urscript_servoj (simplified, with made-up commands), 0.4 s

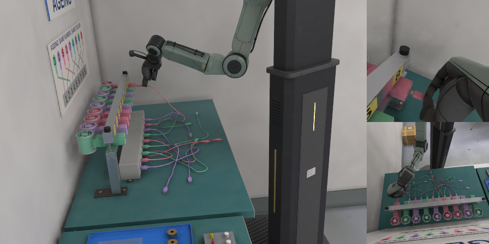R joints -44 11 99 -33 -85 76, 556 311 172, 17 22 -96, 85 -52 3, 0, tips 22 47 129, 25 65 131, 8 53 77, -13 51 68. Torso joints 779. Base. Camera -1086 1090 713, 80 -47 -38, -53 -84 -7
servoj([-0.7612, 0.1886, 1.7339, -0.5832, -1.4789, 1.3203])
rq_move(255)
set_thumb([0.022, 0.047, 0.129])
set_index([0.025, 0.065, 0.131])
set_middle([0.008, 0.053, 0.077])
set_ring([-0.013, 0.051, 0.068])
set_torso([0.779])
set_base([0.000, 0.000, 0.0000])

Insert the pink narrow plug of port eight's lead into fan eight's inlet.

servoj([-0.7744, 0.2104, 1.6977, -0.6004, -1.4685, 1.3389])
set_thumb([0.023, 0.051, 0.127])
set_index([0.026, 0.061, 0.129])
set_middle([0.008, 0.054, 0.077])
set_ring([-0.014, 0.051, 0.068])
set_base([0.000, 0.000, 0.0001])
